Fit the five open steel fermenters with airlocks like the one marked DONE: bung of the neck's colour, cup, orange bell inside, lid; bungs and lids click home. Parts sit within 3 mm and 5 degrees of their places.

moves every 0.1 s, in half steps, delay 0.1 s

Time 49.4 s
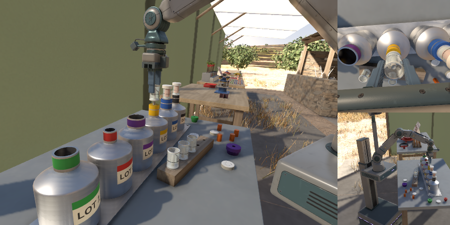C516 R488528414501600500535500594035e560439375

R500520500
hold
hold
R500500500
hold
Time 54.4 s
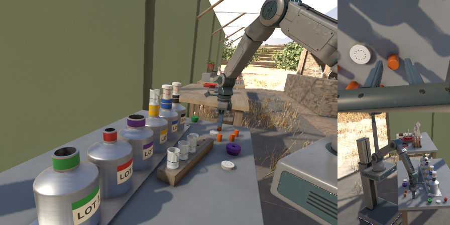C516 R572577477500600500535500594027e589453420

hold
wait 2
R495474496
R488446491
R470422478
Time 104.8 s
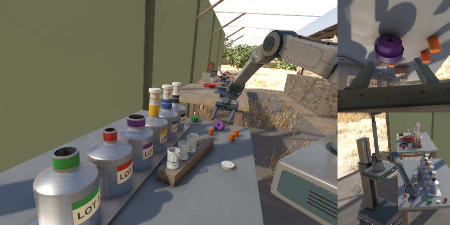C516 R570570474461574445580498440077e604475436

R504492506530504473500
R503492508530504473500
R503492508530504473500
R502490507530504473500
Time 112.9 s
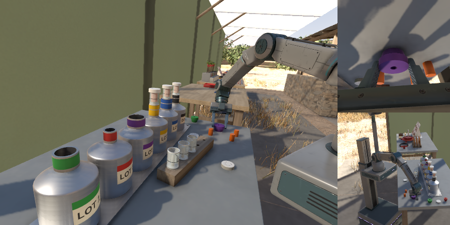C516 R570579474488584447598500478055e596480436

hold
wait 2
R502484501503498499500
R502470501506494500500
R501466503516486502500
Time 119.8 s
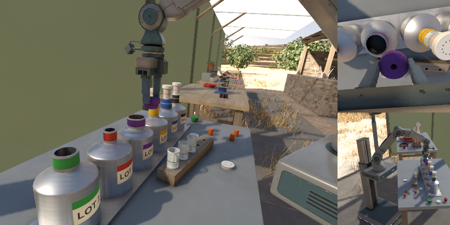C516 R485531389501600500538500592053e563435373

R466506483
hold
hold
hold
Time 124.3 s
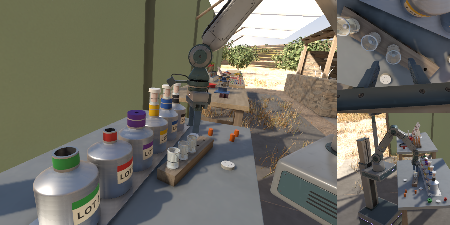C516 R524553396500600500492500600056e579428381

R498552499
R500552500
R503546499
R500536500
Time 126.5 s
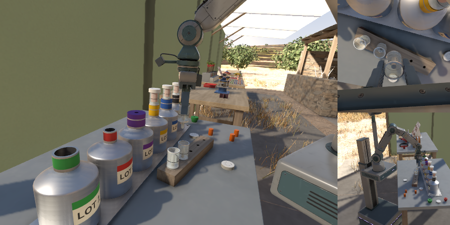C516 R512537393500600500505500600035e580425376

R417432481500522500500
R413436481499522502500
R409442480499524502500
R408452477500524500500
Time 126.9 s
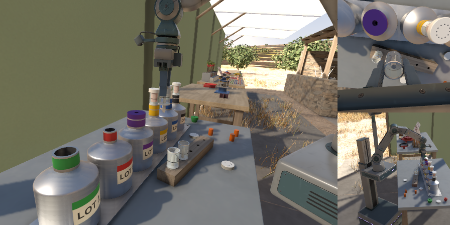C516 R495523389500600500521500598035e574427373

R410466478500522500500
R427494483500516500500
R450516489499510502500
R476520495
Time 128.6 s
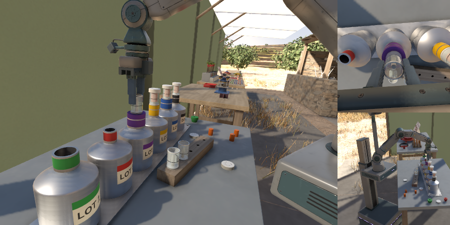C516 R477531385500600500534500594035e557440373

R500500500
hold
hold
hold
R500500500500500500516
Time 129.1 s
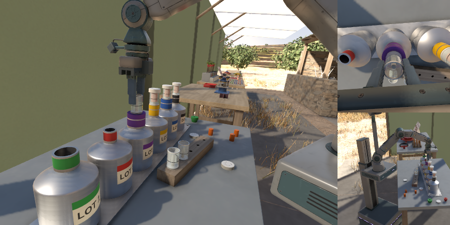C516 R477531385500600500535500594035e557440373

hold
hold
hold
R500490500
R499468502
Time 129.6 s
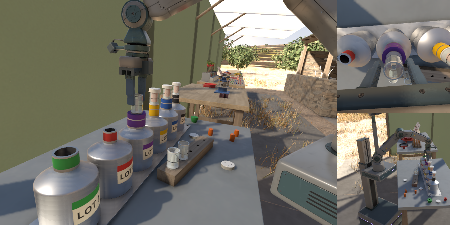C516 R477531385500600500535500594051e557440373

R510446508
R534438522
R561450536
R582478549
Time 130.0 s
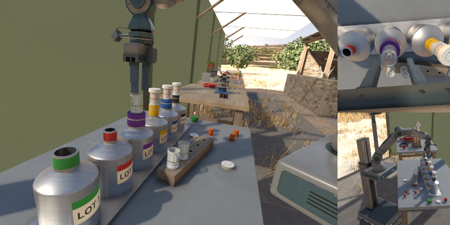C516 R481521388500600500535500594051e561436372

R592506555
R596522557
R596530557
R596534557
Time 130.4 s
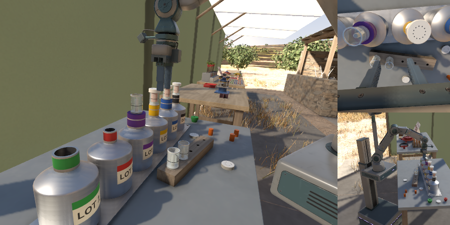C516 R499522398500600500535500594051e574428375

R594538556
R592538555
R590542554501500498491
R590542554
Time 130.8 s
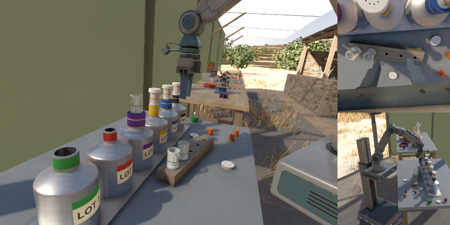C516 R518530410500600500535500594051e583424377

R590546554
R592546555
R590548554
R589548554
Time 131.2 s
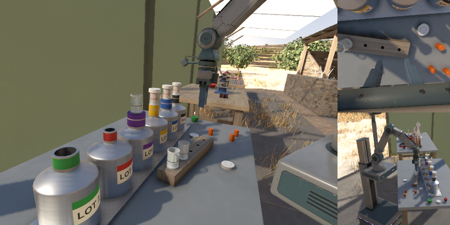C516 R536539421500600500535500594042e589423381

R589550554
R589552552
R589552552
R587554551
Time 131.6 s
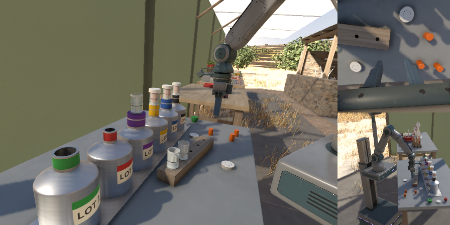C516 R554550431500600500535500594042e594425389

R587556551
R583558551
R574556546
R559552536
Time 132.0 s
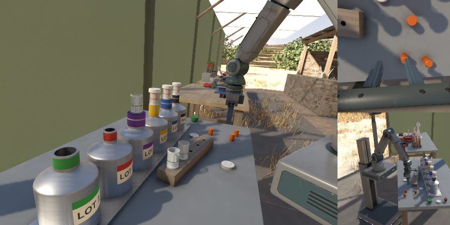C516 R571561441500600500535500594042e599429399

R541540522
R520522510
R505506504
hold
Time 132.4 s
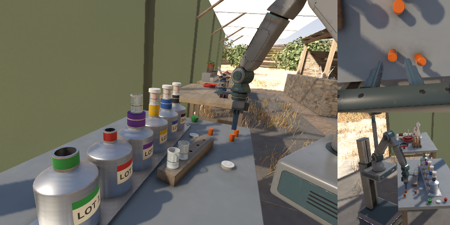C516 R578568445500600500535500594042e601434406

hold
R499520497
R500538496
R500546496
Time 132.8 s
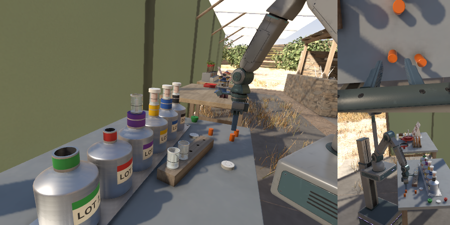C516 R578570445500600500535500594042e601434407

R499538497
R498522499
hold
hold
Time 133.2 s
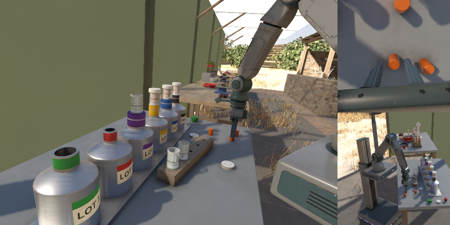C516 R578577445500600500535500594042e598439411

R500498500500500500476
R500500500
hold
hold
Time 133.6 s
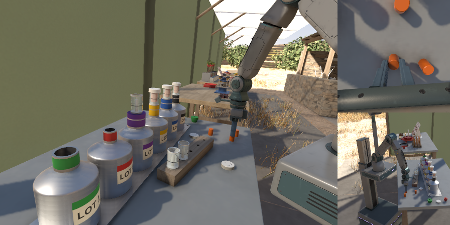C516 R578577445500600500535500594021e598439411

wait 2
R495476496
R485450490
R462428477
R443426465
R427428457
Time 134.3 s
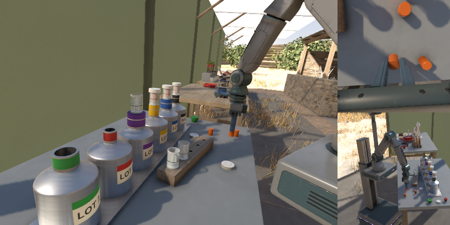C516 R575568443500600500535500594021e598434405

R422432453
R418434451
R418436451
R416440450
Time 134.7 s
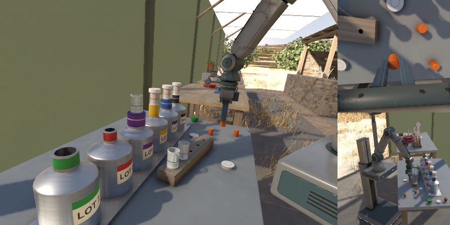C516 R559554434501600500535500594021e595426393

R416442450
R414444450
R414444450
R413446449
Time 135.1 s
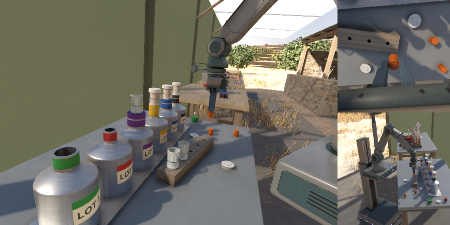C516 R543542424501600500535500594021e592423383

R413446449
R413448449
R413450447
R413452447
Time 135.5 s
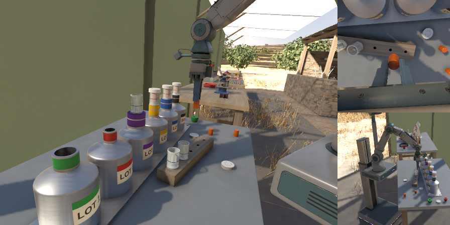C516 R525531413501600500535500594021e587422378

R413452447
R411454448
R410458446
R408460445499500502500
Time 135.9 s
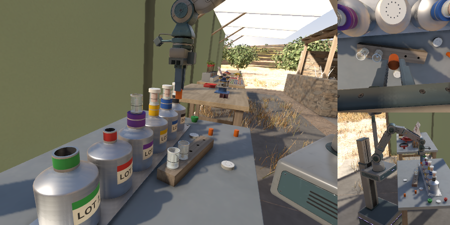C516 R507522403501600500535500594021e580424375

R410462446
R409466448
R411476448
R427496457
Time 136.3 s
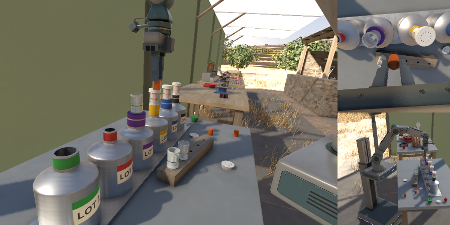C516 R489514392501600500535500594021e570430372

R448510469
R474512484
hold
hold
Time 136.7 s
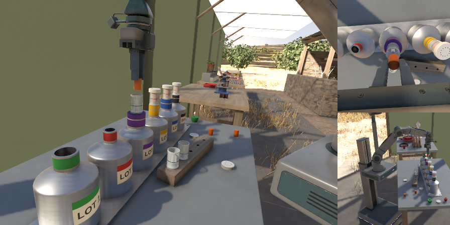C516 R477514385501600500534500594021e561436371

hold
hold
R499522502
R497542503
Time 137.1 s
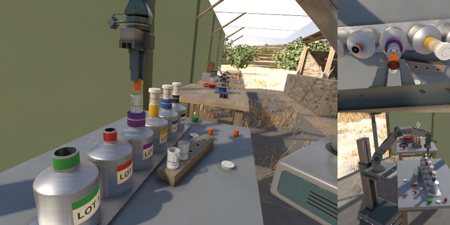C516 R477514385500600500535500594021e562436371

R497554503
R497544501
R503526499
hold
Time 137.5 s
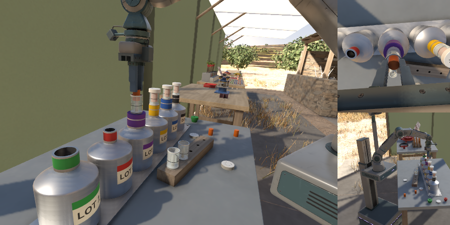C516 R477523385500600500535500594021e559438372

hold
hold
R500500500
R500500500500500500510
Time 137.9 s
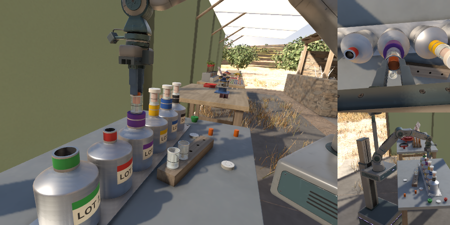C516 R477524385500600500535500594021e559438372

hold
hold
hold
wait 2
R510478502
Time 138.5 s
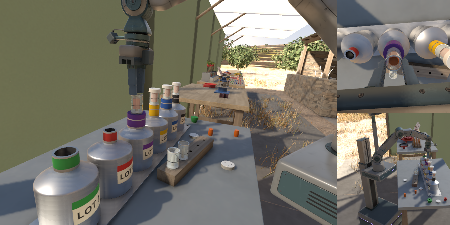C516 R477524385500600500535500594031e559438372

R523460500
R557470503
R585500503
R601528505
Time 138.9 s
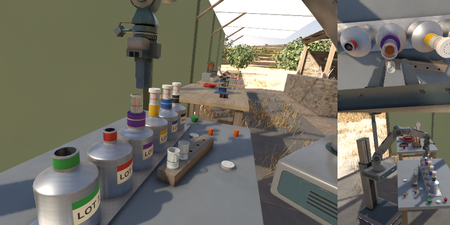C516 R484520385500600500535500594031e564434371

R601542505
R597554505
R595558505
R593562504
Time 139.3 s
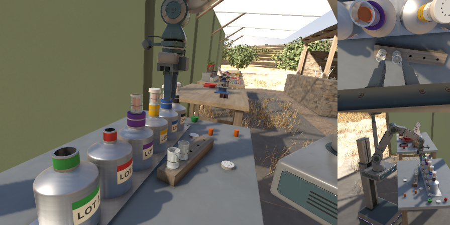C516 R504529386500600500535500594031e577425370

R593564504500500500532
R590566505
R588566504
R587568504
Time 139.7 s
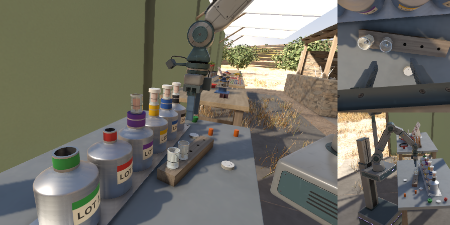C516 R523542387500600500535500594063e583422370

R586570505
R586572505
R584574505
R580576503
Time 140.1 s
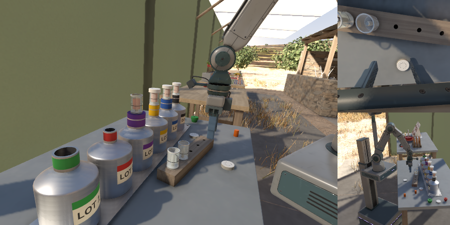C516 R540556388500600500535500594063e584422373

R574576503
R559568502
R542554501
R521530502
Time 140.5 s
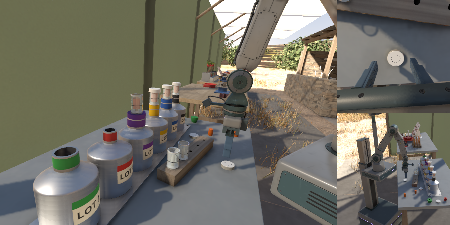C516 R554570388500600500535500594063e579427378

R508510501
hold
hold
hold
R500522500
